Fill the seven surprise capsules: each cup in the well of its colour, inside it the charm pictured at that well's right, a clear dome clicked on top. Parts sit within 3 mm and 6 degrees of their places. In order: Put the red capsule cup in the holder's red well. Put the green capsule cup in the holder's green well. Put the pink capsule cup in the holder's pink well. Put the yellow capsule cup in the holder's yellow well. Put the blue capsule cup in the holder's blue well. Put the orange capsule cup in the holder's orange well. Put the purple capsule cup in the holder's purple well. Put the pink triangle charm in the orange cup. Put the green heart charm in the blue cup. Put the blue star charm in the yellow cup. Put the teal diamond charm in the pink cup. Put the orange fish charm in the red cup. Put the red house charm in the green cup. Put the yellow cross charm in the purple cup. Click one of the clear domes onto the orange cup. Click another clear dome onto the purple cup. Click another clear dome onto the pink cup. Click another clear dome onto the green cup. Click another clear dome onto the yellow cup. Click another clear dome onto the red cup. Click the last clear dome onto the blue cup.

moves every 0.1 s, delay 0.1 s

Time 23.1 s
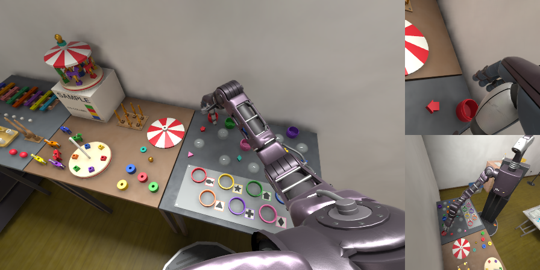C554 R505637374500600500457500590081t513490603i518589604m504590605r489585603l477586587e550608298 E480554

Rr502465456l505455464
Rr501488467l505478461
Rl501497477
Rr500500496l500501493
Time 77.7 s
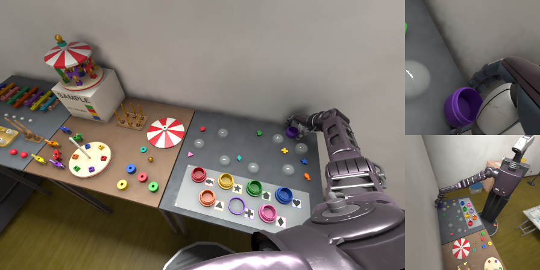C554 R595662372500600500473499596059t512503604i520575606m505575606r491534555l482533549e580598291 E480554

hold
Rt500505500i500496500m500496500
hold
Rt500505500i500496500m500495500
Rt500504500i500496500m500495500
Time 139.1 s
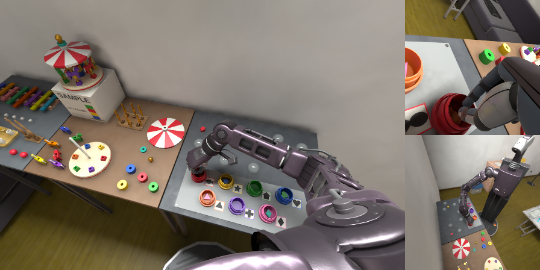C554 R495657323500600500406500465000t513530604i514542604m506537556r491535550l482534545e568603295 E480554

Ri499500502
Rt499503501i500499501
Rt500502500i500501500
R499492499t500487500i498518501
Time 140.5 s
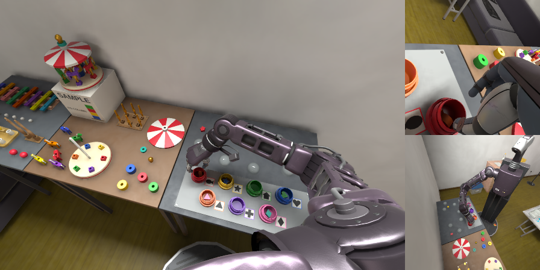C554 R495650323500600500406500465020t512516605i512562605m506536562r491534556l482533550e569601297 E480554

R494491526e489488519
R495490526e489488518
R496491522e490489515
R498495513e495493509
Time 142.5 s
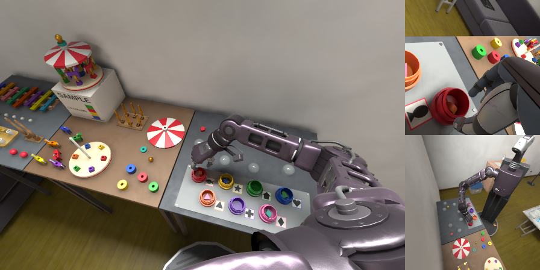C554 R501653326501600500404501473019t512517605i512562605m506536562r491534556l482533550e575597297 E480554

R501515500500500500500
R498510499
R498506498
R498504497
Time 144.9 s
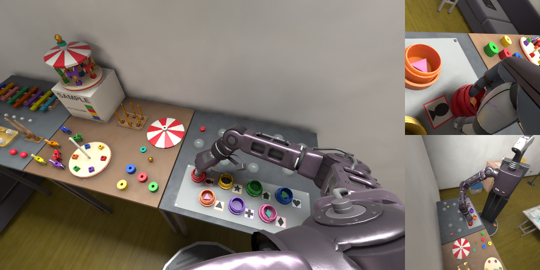C554 R501659321500600500404500473019t512517605i513561605m506536562r491534556l482533550e575599294 E480554

R499505501
R500504502
R500504503i499502501
hold
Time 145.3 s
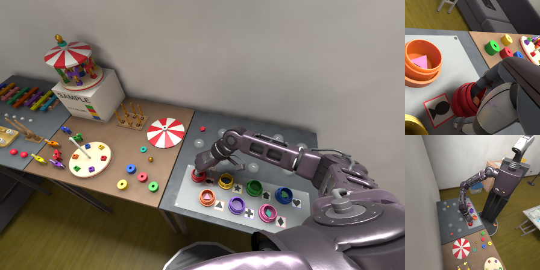C554 R501660322499600500404499473018t512517605i513560605m506536562r491534556l482533550e575600294 E480554

R500502501i499503501
R500492500
R498481500
R488471501
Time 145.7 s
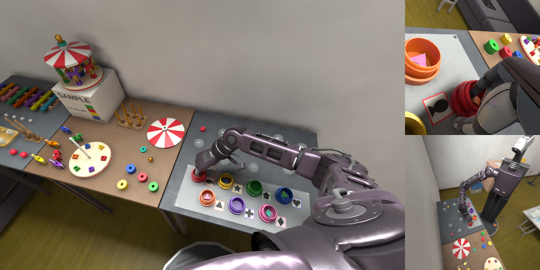C554 R502660323500600500404500473019t512517605i512562606m506536562r491534556l482533550e575600294 E480554

R479469501i500499500
R482479500
hold
R498499500
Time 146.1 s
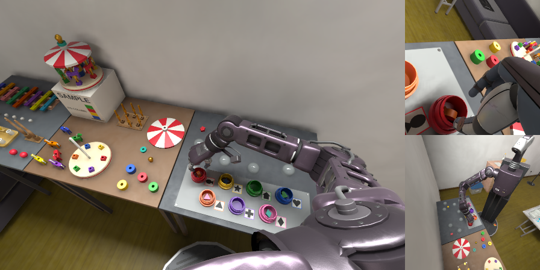C554 R496649323500600500404500473019t512517605i512562606m506536562r491534556l482533550e573598297 E480554

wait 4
R499500499
hold
hold
R514511506
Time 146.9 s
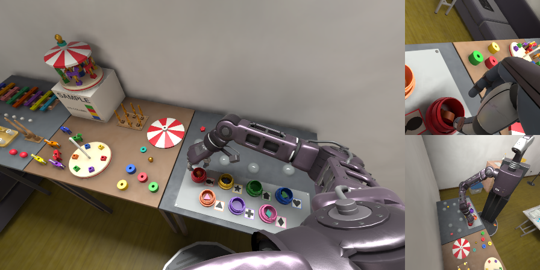C554 R496649323500600500404500473019t512517605i512562606m506536562r491534556l482533550e573598298 E480554

R527522511
R524526510
R510523503
R500517500
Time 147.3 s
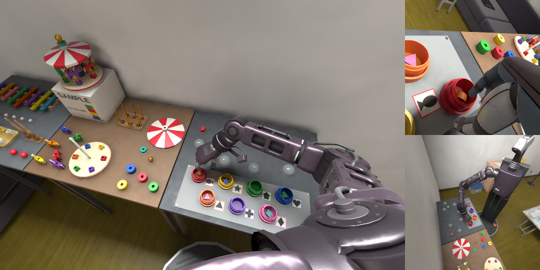C554 R503656326500600500404500473019t512517605i512562606m506536562r491534556l482533550e575598296 E480554

R499512499
R499506499
hold
R498499499
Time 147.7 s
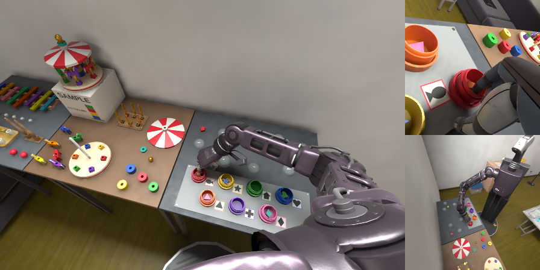C554 R503661326500600500404500473019t512517605i512562606m506536562r491534556l482533550e574600295 E480554

R497498498
R496497498
R495497498
R495497497
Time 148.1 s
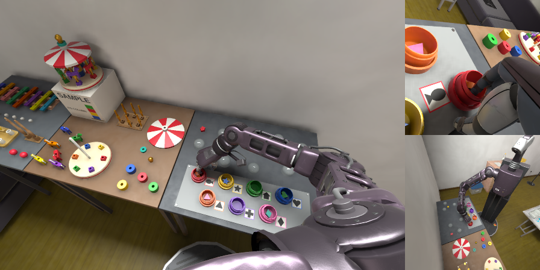C554 R503661326500600500404500473019t512517605i512562606m506536562r491534556l482533550e574600295 E480554

R494497497
R494498497
R494498497
R494499496
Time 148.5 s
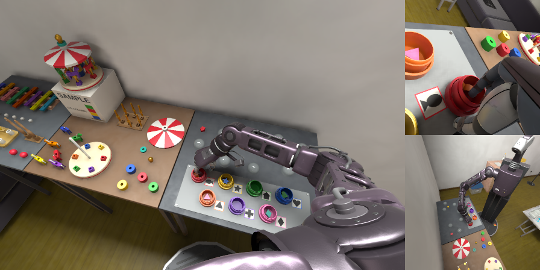C554 R501660325500600500404500473019t512517605i512562606m506536562r491534556l482533550e573600295 E480554

R493500496
R493501496i500502500
R495501497
R498500499i500503500
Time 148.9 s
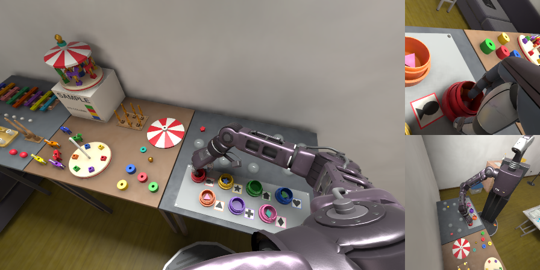C554 R498659324500600500404500473018t512517605i512559605m506536562r491534556l482533550e572601295 E480554

R501497500
R502490500i500504500
R500483500i500501500
R494477498
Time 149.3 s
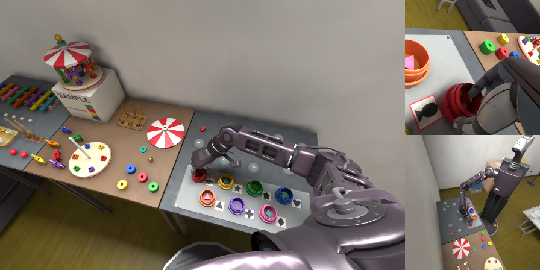C554 R499658324500600500404500473019t512517605i512562605m506536562r491534556l482533550e573600295 E480554

R488474497i500499500
R490481497i500499500
R495492498
hold
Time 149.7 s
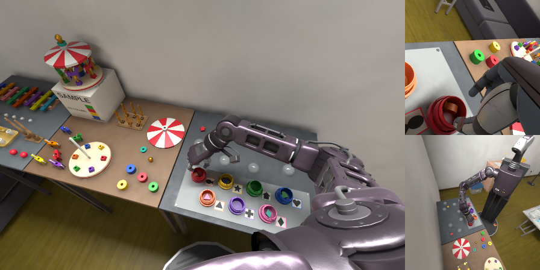C554 R496649323500600500404500473019t512517605i513562605m506536562r491534556l482533550e573598297 E480554

hold
R507511503
R513522505
R512524504
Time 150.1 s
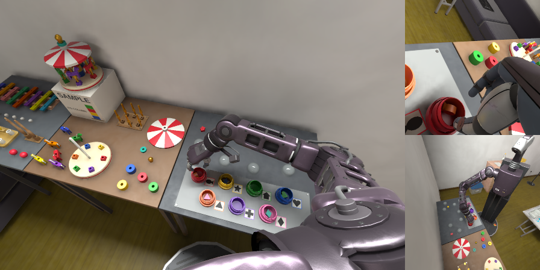C554 R496650323500600500404500473019t512517605i513562605m506536562r491534556l482533550e573598297 E480554

R505519501
R500514500
R499511500
R499506499
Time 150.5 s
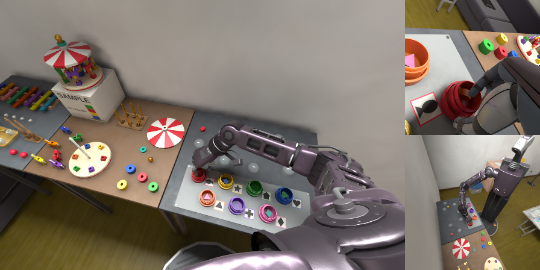C554 R499658325500600500404500473019t512517605i513562605m506536562r491534556l482533550e573600295 E480554

hold
R501502500
R502502501
R503502501
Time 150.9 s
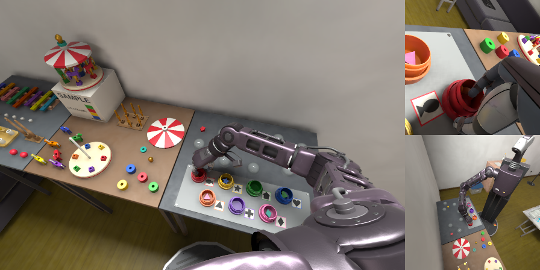C554 R499660325500600500404500473019t512517605i512561605m506536562r491534556l482533550e572600295 E480554

R504502501
R504503501
R504503501
R503503501i500501501
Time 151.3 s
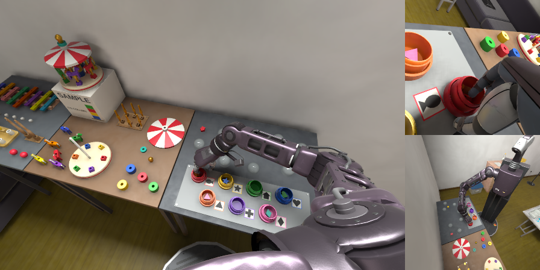C554 R501660326500600500404500473018t512517605i513560605m506536562r491534556l482533550e573600295 E480554

R503501501
R503501501
R502501501
R500499500
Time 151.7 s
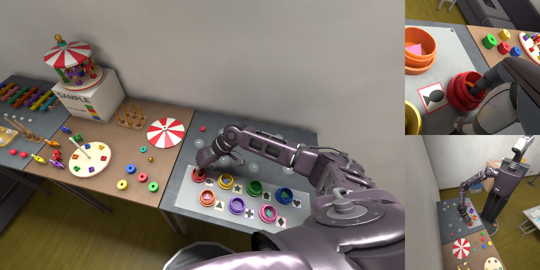C554 R502661326500600500404500473019t512517605i513562606m506536562r491534556l482533550e573600295 E480554

R498495499
R498487499
R497480498
R486474493
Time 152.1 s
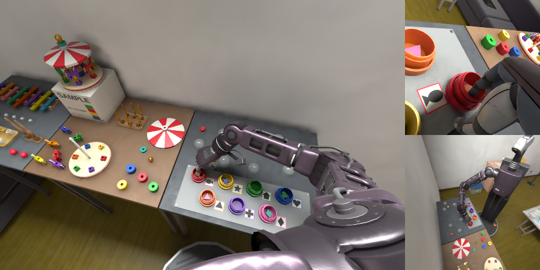C554 R502659326500600500404500473019t512517605i513561606m506536562r491534556l482533550e574599295 E480554

R476473489
R479481490
R490491495
R498498499
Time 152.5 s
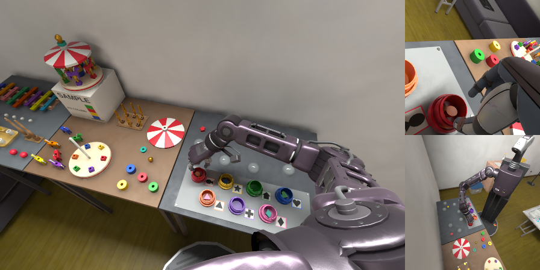C554 R496650323500600500404501473019t512517605i513561606m506536562r491534556l482533550e573598297 E480554

hold
hold
R500501514500506500500t500498500i500502500
R501503529500512500500
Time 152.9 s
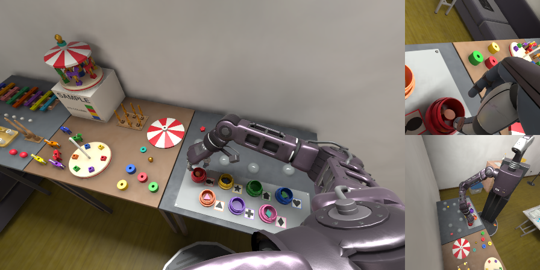C554 R495649323500600500404500473019t512517605i513561606m506536562r491534556l482533550e573598297 E480554

R503504542500517500500
R503505548500520500500
R504505552500521500500
R503505553501521500500
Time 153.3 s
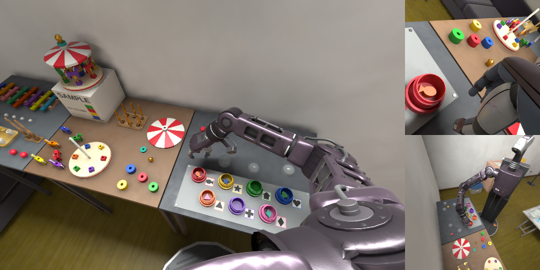C554 R497651337500600499400500493022t512515605i513563606m506536562r491534556l482533550e569598300 E480554

R503505552501522500500
R503505552501522500500
R504505553501522500500
R504505552501521500500
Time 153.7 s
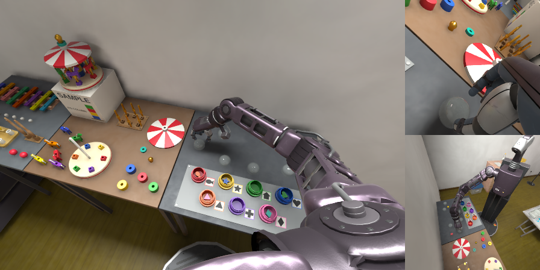C554 R498653358500600499402500522022t512515605i513563606m506536562r491534556l482533550e561598304 E480554

R503505547501518499500
R502503539501515500500
R501501524501509500500
hold
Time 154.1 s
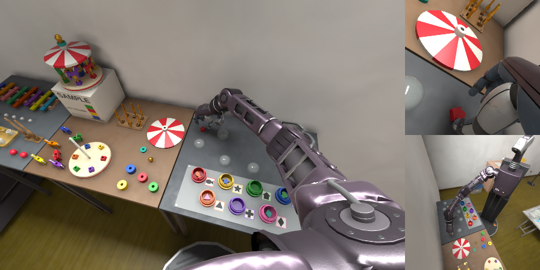C554 R499655376500600499411500545022t512515605i513563606m506536562r491534556l482533550e550596310 E480554

R500499501
hold
hold
R499512499t500507500i500493500
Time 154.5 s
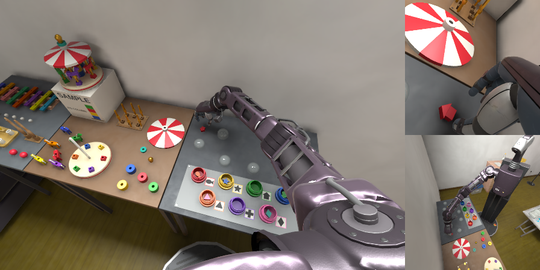C554 R500655379499600500412500548022t512515605i513563606m506536562r491534556l482533550e547595311 E480554

R499523498501500499500
R499526498t500507499i500492499
R500520499t500506499i500492499
R500511499
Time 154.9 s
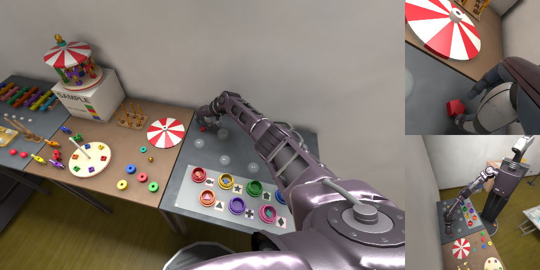C554 R500662379500600500412500548012t512522605i513557606m506536562r491534556l482533550e543596311 E480554

R500504499t500503500i500495500
Rt500498500i500499500
Rt501503499i501496499r500500499
Rt501508498i501492497m500500497r500500497l501500498
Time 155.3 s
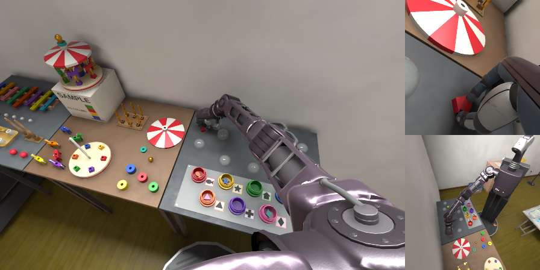C554 R500665379500600501412500548007t512524604i513552606m506536562r491534556l482533550e541596311 E480554

hold
Rt501509498i501493498
Rm500500497r500500498l501500498
Rr500500498
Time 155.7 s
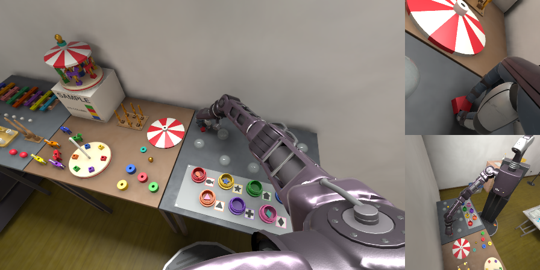C554 R500665379500600501412500548005t513525604i513550605m506536560r491534553l482533548e541596311 E480554

Rm500500497r500500498l500500498
hold
R500492499500502500500m500500497r500500498l500500498
R501480498500504500500
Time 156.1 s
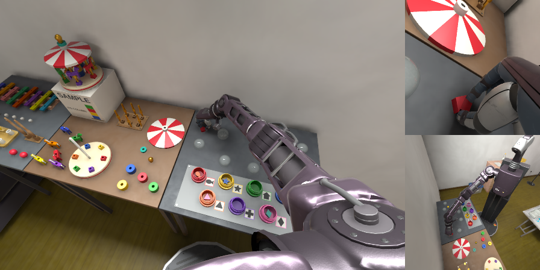C554 R500665379500600501412500548005t513526604i513551605m506537556r492534551l482533546e541596311 E480554

R505470493500509500500e540499493
R509467485500514500500t500507498i501492497m500501498r500501498l500501499
R515474475500518500500
R519482468500520501500
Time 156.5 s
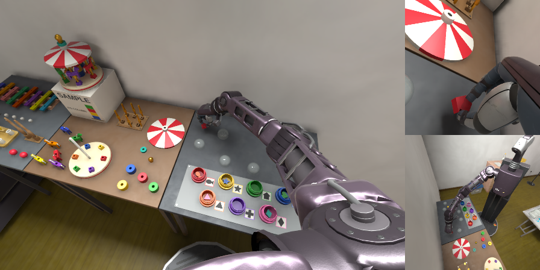C554 R502656377501600501418500557005t513526604i513551605m506537554r492534549l482533544e554596309 E480554

R522491463499521501500
R523496462499521501500t501508498i501493498r500501499l500501499
R522499462499520500500
R523499463500520500500
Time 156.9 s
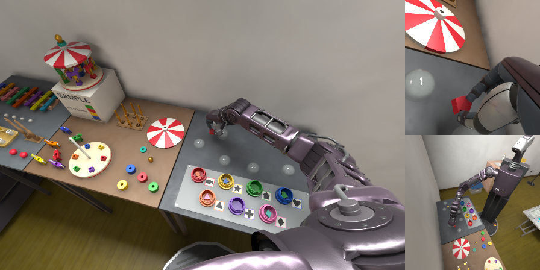C554 R510651364500600500436500577006t512526604i513550605m506538553r492535548l482534544e571598298 E480554

R523499463500520500500
R523500463500520500500
R523500463500520500500
R524500463500520500500
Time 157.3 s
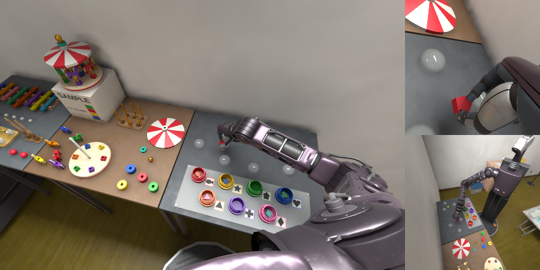C554 R520651350500600500459500591006t512526604i513551605m506538553r492535547l482535543e582600286 E480554

R523500464500520500500
R524500464499521500500
R523500464499520500500
R523500464499520500500
